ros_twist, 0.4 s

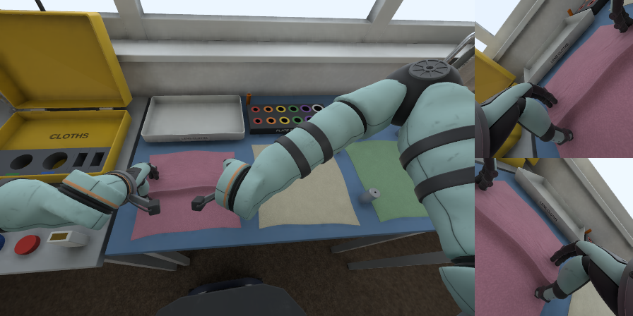R 446 -39 13, 1 0 -100, 100 -5 1, 53, tips 12 6 104, 18 71 105, 3 72 105. L 455 160 13, 2 0 -100, -100 5 -2, 53, tips 12 -5 104, 18 -69 105, 3 -72 105. Base. Head -8 38. Camera 236 -12 442, 55 -11 -83, -13 -99 4

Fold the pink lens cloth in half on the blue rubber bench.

right_twist: {linear: {x: -0.014, y: 0.001, z: 0.001}, angular: {x: 0.00, y: 0.00, z: 0.00}}
right_gripper: {position: 0.038}
right_thumb: {thumb_x: 0.001, thumb_y: -0.011, thumb_z: 0.000}
right_index: {index_x: 0.000, index_y: -0.011, index_z: 0.000}
right_middle: {middle_x: 0.001, middle_y: -0.007, middle_z: 0.001}
left_twist: {linear: {x: -0.014, y: 0.002, z: 0.001}, angular: {x: 0.00, y: -0.01, z: 0.00}}
left_gripper: {position: 0.041}
left_thumb: {thumb_x: -0.002, thumb_y: 0.017, thumb_z: 0.001}
left_index: {index_x: 0.000, index_y: 0.009, index_z: 0.000}
left_middle: {middle_x: 0.000, middle_y: 0.013, middle_z: 0.000}
cmd_vel: {linear: {x: 0.000, y: 0.000}, angular: {z: 0.000}}
head: {pan: 0.00, tilt: 0.00}
